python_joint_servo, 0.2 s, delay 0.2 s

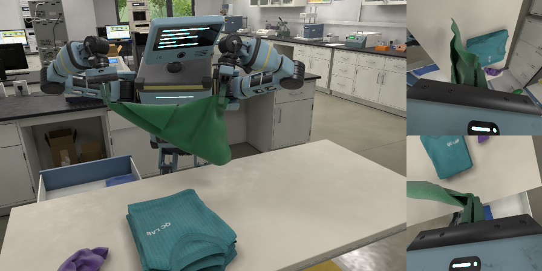R joints 141 54 -72 117 107 -99 -130, 432 -216 1200, 35 17 -92, 33 -94 -5, 3. L joints 143 53 -74 117 107 -98 -20, 434 211 1192, 33 -16 -93, 94 5 33, 3. Torso joints 409. Base. Camera 1576 210 1516, -93 -6 -37, -5 100 -3
right.servo_j([2.470, 0.938, -1.251, 2.036, 1.862, -1.729, -2.273])
right.gripper.move(0.003)
left.servo_j([2.488, 0.924, -1.300, 2.034, 1.866, -1.709, -0.351])
left.gripper.move(0.003)
torso.move(0.409)
base.move(0.000, 0.000, 0.000)

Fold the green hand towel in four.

right.servo_j([2.470, 0.937, -1.251, 2.036, 1.861, -1.730, -2.274])
right.gripper.move(0.002)
left.servo_j([2.488, 0.925, -1.300, 2.035, 1.865, -1.709, -0.349])
left.gripper.move(0.002)
